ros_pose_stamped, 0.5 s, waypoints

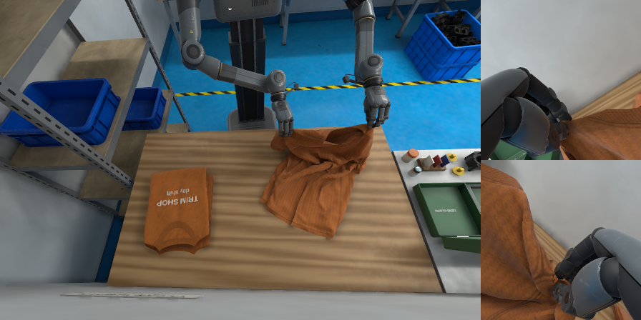R 572 111 174, 37 3 -93, 93 8 37, 0, tips 17 45 120, 25 59 125, 6 59 125, -13 52 121. L 624 416 248, 52 -2 -85, -85 1 -53, 0, tips 17 -48 120, 25 -60 125, 6 -59 125, -13 -52 121. Base. Camera 1117 -70 957, -48 -3 -87, 8 99 -8
right_pose: {position: {x: 0.5720, y: 0.1107, z: 0.1745}, orientation: {x: 0.665, y: 0.723, z: 0.139, w: 0.127}}
right_gripper: {position: 0.0000}
right_thumb: {thumb_x: 0.0167, thumb_y: 0.0454, thumb_z: 0.1200}
right_index: {index_x: 0.0246, index_y: 0.0590, index_z: 0.1247}
right_middle: {middle_x: 0.0056, middle_y: 0.0589, middle_z: 0.1247}
right_ring: {ring_x: -0.0130, ring_y: 0.0521, ring_z: 0.1208}
left_pose: {position: {x: 0.6236, y: 0.4161, z: 0.2476}, orientation: {x: -0.676, y: 0.684, z: -0.200, w: 0.186}}
left_gripper: {position: 0.0000}
left_thumb: {thumb_x: 0.0169, thumb_y: -0.0478, thumb_z: 0.1198}
left_index: {index_x: 0.0246, index_y: -0.0598, index_z: 0.1250}
left_middle: {middle_x: 0.0056, middle_y: -0.0589, middle_z: 0.1250}
left_ring: {ring_x: -0.0130, ring_y: -0.0518, ring_z: 0.1213}
base: {forward: 0.0000, left: 0.0000, turn_left: 0.000}

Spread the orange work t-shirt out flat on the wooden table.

right_pose: {position: {x: 0.5479, y: 0.0598, z: 0.1462}, orientation: {x: 0.665, y: 0.724, z: 0.133, w: 0.124}}
right_thumb: {thumb_x: 0.0223, thumb_y: 0.0737, thumb_z: 0.1036}
right_index: {index_x: 0.0226, index_y: 0.0348, index_z: 0.1135}
right_middle: {middle_x: 0.0056, middle_y: 0.0458, middle_z: 0.1184}
right_ring: {ring_x: -0.0131, ring_y: 0.0520, ring_z: 0.1208}
left_pose: {position: {x: 0.5990, y: 0.3657, z: 0.2004}, orientation: {x: -0.660, y: 0.702, z: -0.202, w: 0.175}}
left_thumb: {thumb_x: 0.0223, thumb_y: -0.0755, thumb_z: 0.1030}
left_index: {index_x: 0.0227, index_y: -0.0347, index_z: 0.1130}
left_middle: {middle_x: 0.0056, middle_y: -0.0451, middle_z: 0.1187}
left_ring: {ring_x: -0.0131, ring_y: -0.0517, ring_z: 0.1214}
